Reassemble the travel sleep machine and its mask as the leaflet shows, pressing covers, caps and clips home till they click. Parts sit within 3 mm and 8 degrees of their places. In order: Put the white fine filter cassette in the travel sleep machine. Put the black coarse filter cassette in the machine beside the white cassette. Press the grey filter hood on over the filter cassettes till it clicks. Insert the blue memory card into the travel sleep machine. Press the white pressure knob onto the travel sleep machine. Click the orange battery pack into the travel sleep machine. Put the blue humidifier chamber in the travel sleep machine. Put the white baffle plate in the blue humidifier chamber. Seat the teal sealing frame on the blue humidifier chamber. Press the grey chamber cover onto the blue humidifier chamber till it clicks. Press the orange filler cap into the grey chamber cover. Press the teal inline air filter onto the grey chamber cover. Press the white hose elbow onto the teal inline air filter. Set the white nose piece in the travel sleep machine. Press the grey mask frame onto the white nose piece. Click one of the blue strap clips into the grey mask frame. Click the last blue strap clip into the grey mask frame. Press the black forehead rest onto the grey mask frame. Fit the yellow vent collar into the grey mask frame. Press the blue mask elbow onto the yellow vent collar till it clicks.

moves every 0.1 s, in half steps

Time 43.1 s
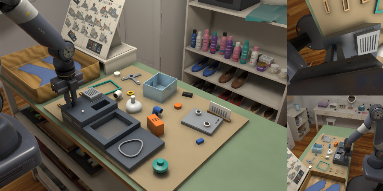C533 R428654471500600499572500570013e401522439

hold
R498490499
R498480499
R500464500
R503452505500500500531
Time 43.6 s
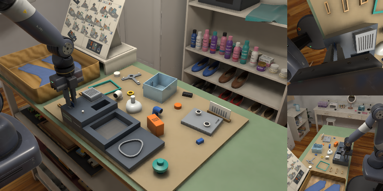C533 R428650471500600500572500570013e398520436

R511462523
R520482547501500503500
R530494573
R538498593503500503500
R543500603
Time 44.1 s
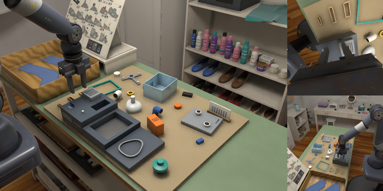C533 R434645487499600501572500569044e400523441

R545502606503500503500
R543500605503500503500
R543500605504500501500
R541500603504500501500
R543500605505500504500
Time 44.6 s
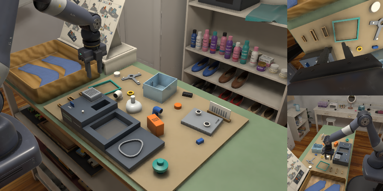C533 R446645516496600502572501570044e410534459

R543502603
R543508603504500501500
R543530605506500502500
R543552603
R541568596504500501500
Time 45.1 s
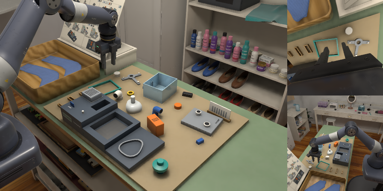C533 R458652545493600505572501570044e420557477

R536572586504500501500
R523554556504500501500
R512528527
R505508510
hold
